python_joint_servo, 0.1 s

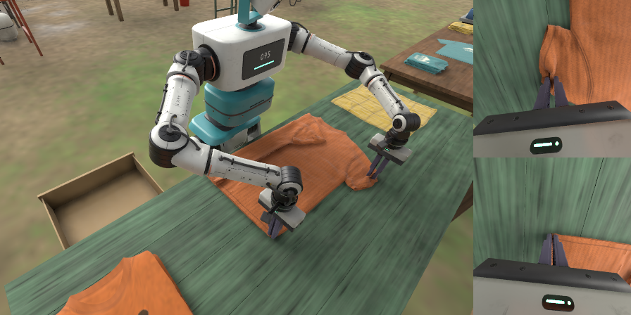R joints 82 48 -98 90 84 -76 -46, 493 -274 820, 0 0 -100, -100 2 0, 4. L joints 79 26 -92 57 86 -78 -61, 595 220 815, 1 -1 -100, -100 5 -1, 11. Torso joints 363. Base. Camera 673 -648 1544, -49 51 -71, 69 73 4
right.servo_j([1.423, 0.840, -1.702, 1.576, 1.470, -1.335, -0.800])
right.gripper.move(0.004)
left.servo_j([1.382, 0.451, -1.609, 0.988, 1.498, -1.368, -1.070])
left.gripper.move(0.011)
torso.move(0.363)
base.move(0.000, 0.000, 0.000)

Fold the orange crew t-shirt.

right.servo_j([1.423, 0.838, -1.702, 1.573, 1.471, -1.335, -0.801])
right.gripper.move(0.006)
left.servo_j([1.377, 0.449, -1.615, 0.991, 1.496, -1.374, -1.065])
left.gripper.move(0.007)
